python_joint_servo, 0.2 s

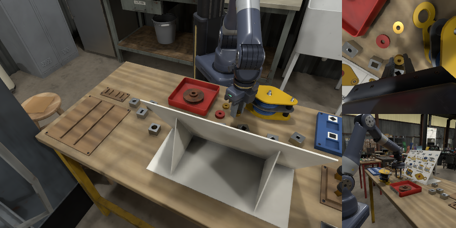R joints 29 33 82 -1 65 -40, 470 -227 45, 0 -1 -100, -20 98 -1, 26. Torso joints 380. Camera 916 -630 607, -67 22 -70, 36 93 -6
arm.servo_j([0.502, 0.577, 1.426, -0.010, 1.130, -0.701])
arm.gripper.move(0.026)
torso.move(0.380)

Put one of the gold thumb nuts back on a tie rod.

arm.servo_j([0.503, 0.550, 1.396, -0.010, 1.190, -0.702])
arm.gripper.move(0.000)
